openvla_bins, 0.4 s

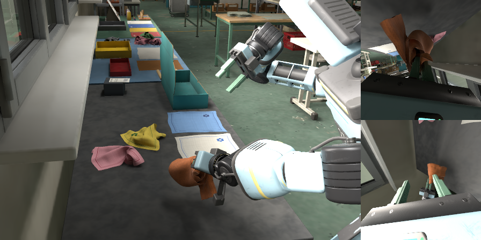R 143 -122 1176, -69 72 -8, 55 60 58, 60. L 52 130 1060, -40 9 91, -87 -37 -34, 8. Base. Camera 710, 2 -92 -40

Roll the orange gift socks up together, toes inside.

128 128 128 128 128 128 139 128 110 129 110 131 179 17 128 128 128
